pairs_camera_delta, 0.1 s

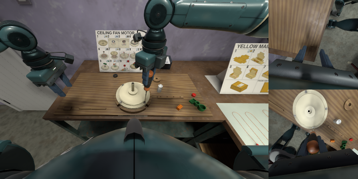R 57 -40 363, 0 68 74, 69 -53 49, 29. L -301 -2 391, 1 66 75, 0 75 -66, 46. Base. Head 0 48. Camera 463, 0 -67 -74

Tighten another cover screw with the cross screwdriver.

R: position x=-1 y=+3 z=+4 rotation rx=+0.3 ry=+19.5 rz=+22.8 grip=-27 | L: position x=+0 y=+0 z=+1 rotation rx=-0.1 ry=+0.0 rz=+0.0 | base forward=+0 left=+0 turn_left=+0.0 | head pan=-0.1 tilt=-0.1
